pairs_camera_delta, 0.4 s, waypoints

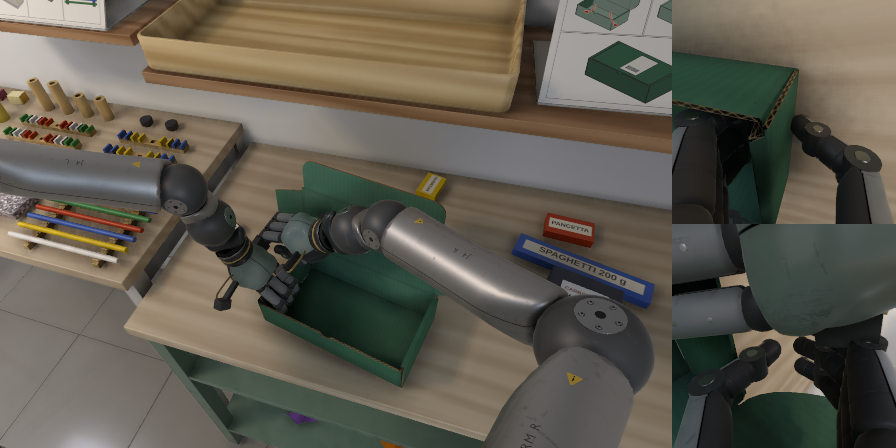R -116 41 861, -63 14 77, -61 -69 -38, 10, tips 0 -12 143, 23 16 146, 0 16 147, -23 16 147. L -116 142 868, 35 62 70, -81 -18 56, 17, tips 0 14 144, 23 -21 147, 0 -21 146, -23 -20 147. Base. Camera 763, -6 -66 -75

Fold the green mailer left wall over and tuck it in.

R: position x=+0 y=+3 z=+3 rotation rx=-0.2 ry=+0.1 rz=-0.1 grip=+11 thumb thumb_x=+0 thumb_y=-11 thumb_z=+4 index index_x=+0 index_y=+0 index_z=+0 middle middle_x=+0 middle_y=+0 middle_z=+0 ring ring_x=+0 ring_y=+0 ring_z=+0 | L: position x=+0 y=-2 z=+4 rotation rx=+0.1 ry=-0.4 rz=+0.0 grip=-17 thumb thumb_x=+0 thumb_y=-24 thumb_z=-12 index index_x=+0 index_y=+14 index_z=-4 middle middle_x=+0 middle_y=+14 middle_z=-4 ring ring_x=+0 ring_y=+14 ring_z=-5 | base forward=+0 left=+0 turn_left=+0.0
